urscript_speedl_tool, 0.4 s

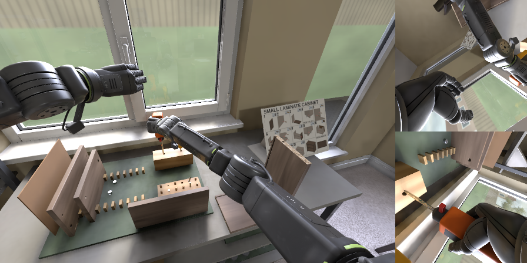R -173 404 643, 6 39 92, -99 11 2, 26, tips 11 11 105, 17 55 106, 4 43 100, -11 41 96, -25 48 90. L -183 141 434, -21 20 96, -98 0 -21, 40, tips 12 -13 104, 17 -66 106, 3 -66 105, -11 -66 102, -23 -68 92. Base. Head -16 34. Camera 1370, 0 56 83, 100 0 0

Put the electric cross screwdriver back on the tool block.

speedl(in_tool([-0.011, 0.000, -0.005, 0.00, 0.00, 0.00]), a=5) # right
rq_move(220) # right
set_thumb([0.000, 0.000, 0.000]) # right
set_index([0.000, 0.000, 0.000]) # right
set_middle([0.000, 0.000, 0.000]) # right
set_ring([0.000, 0.000, 0.000]) # right
set_little([0.000, 0.000, 0.000]) # right
speedl(in_tool([0.000, 0.000, 0.000, 0.00, 0.00, 0.00]), a=5) # left
rq_move(128) # left
set_thumb([0.000, 0.000, 0.000]) # left
set_index([0.000, 0.000, 0.000]) # left
set_middle([0.000, 0.000, 0.000]) # left
set_ring([0.000, 0.000, 0.000]) # left
set_little([0.000, 0.000, 0.000]) # left
set_base([0.000, 0.000, 0.000])
set_head([0.00, 0.00])
